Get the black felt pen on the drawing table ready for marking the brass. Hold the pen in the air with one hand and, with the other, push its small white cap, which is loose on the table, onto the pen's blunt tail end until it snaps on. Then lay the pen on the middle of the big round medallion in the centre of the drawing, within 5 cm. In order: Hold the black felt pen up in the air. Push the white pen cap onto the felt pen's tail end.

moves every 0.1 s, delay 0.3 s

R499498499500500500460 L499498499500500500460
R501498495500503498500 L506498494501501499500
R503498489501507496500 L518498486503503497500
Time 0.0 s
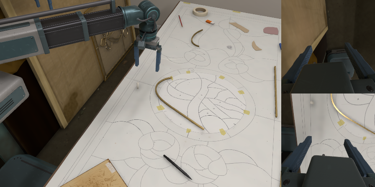C544 R507661458500600500592500460080e484599448 L362661597500600499592499461080e351599574

R506498483501512494500 L529498477504505495500
R508497478501515492500 L537497470505507494500
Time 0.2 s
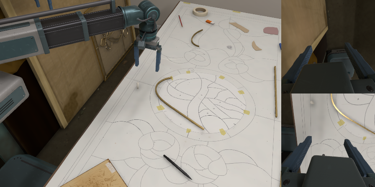C544 R507661458500600500591500460080e484599448 L362661597500600499592499461080e351599574

R509497476501516491500 L542497468506507494500
R509496476501517492500 L543496468506507493500
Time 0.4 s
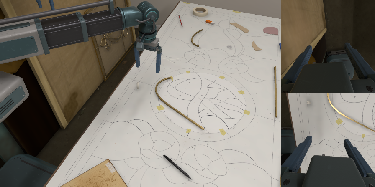C544 R508661455503600501589497454075e483599446 L367661593503600502591498458073e353599571

R509496475501517492500 L543495467506507493500
R508495475501517491500 L541495468506507493500
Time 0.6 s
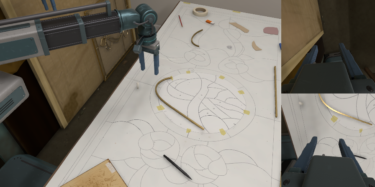C544 R510661450510600500582492444046e481599442 L376661587507600505588496453044e357599563

R508494475500517491500 L541494468506507493500
R509494475500517491500 L542493467506508493500
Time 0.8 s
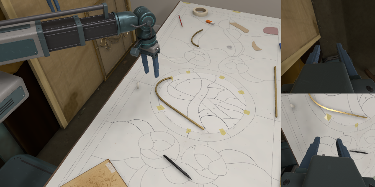C544 R512661444517599499571487431040e478599436 L388660578514599510585494447040e365599550

R509493475501517491500 L543493466506508493500
R508493474501517491500 L542492467506507493500
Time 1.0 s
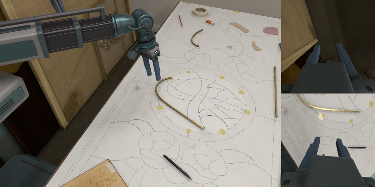C544 R514660440522598498564484424040e477599434 L394660573518598513582492444040e367599546

R508492474501517491500 L541492467506507493500
R508492474501517491500 L541491466506508493500
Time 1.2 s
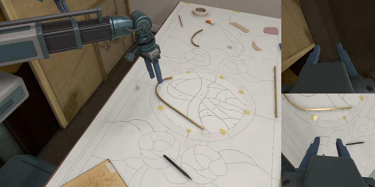C544 R516659435527596495552481417040e475599431 L404659566523596516579491439040e372599538

R507491474501517491500 L541491466506508493500
R507491473501516491500 L541490465506507493500
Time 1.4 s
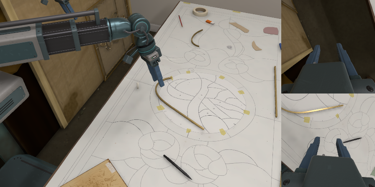C544 R518658429532594492540479411040e474599428 L413658559529594519575490434040e376599530

R507491473501516491500 L541489465506507493500
R507490473501517491500 L541489465506508493500
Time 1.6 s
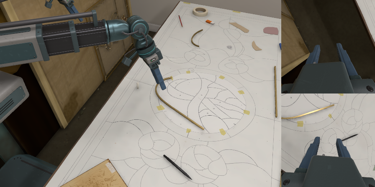C544 R520657424537592488527477406040e473599425 L422656551534591521570490430040e381599522

R507490473501517491500 L542488465506508493500
R506490473502517491500 L541488465506508493500
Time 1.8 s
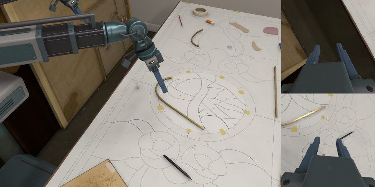C544 R522655418541590484514477404040e471599422 L431654544540589523566490426040e385599515

R506489473502517491500 L540487464506508493500
R506489473501517491500 L540486464506508492500
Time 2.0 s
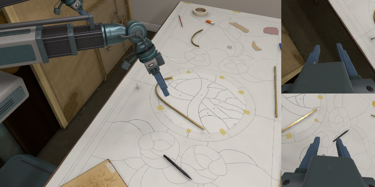C544 R523653412545587480500477403040e471599420 L440652536546585525561490422040e390599507

R506489472501516491500 L540486464506508492500
R506489472501516490500 L540486464506508493500
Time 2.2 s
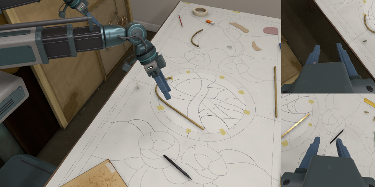C544 R525652406548584475486479403040e471599418 L449650529551582526556491418040e395599500

R505489472502517491500 L541485464506507493500
R505489473502517491500 L541485463505507493500
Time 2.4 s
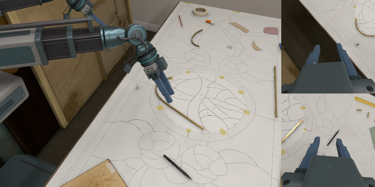C544 R527650401549581470473481406040e471598416 L458647521557578526551492414040e399598494

R505489472501517491500 L540485463505508493500
R504489472501517491500 L540484463506508493500
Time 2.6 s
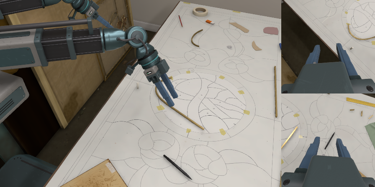C544 R528648395551578465461485409040e471599413 L467645513562574527546493411040e404599487

R504490474501515491500 L536485466506507493500
R503491478501513492500 L531486470505506494500
